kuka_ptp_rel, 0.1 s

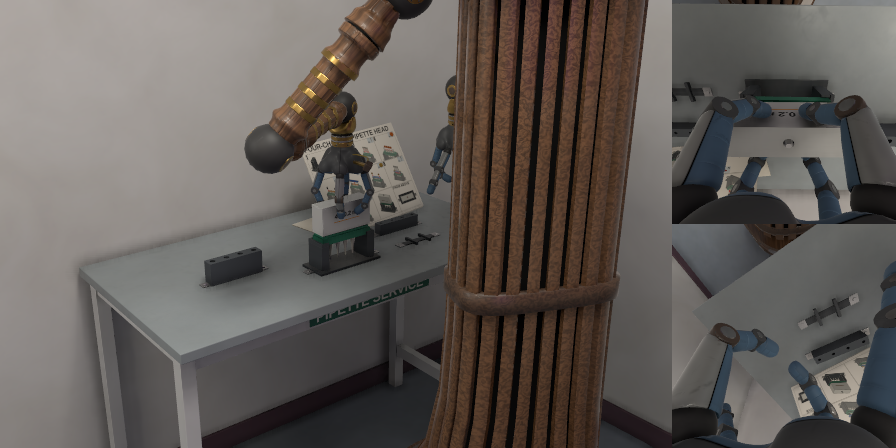R joints 41 13 -71 108 13 -112 -6, 534 -73 168, 0 0 -100, 77 64 0, 26, tips 0 -23 163, 146 0 157, 0 23 163, -146 0 158. L joints -85 -45 59 125 38 -96 19, 425 298 161, 0 -1 -100, -93 36 0, 62, tips 0 42 178, 40 3 177, -3 -40 177, -41 -3 177. Torso joints 591. Base. Camera -1631 800 909, 91 -21 -35, -23 -97 -1

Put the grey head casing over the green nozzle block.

R: GRIP(26.3)
L: PTP_REL {A1 -0.02, A2 0.06, A3 -0.08, A4 -0.22, A5 -0.09, A6 0.17, A7 -0.07}
L: GRIP(47.2)
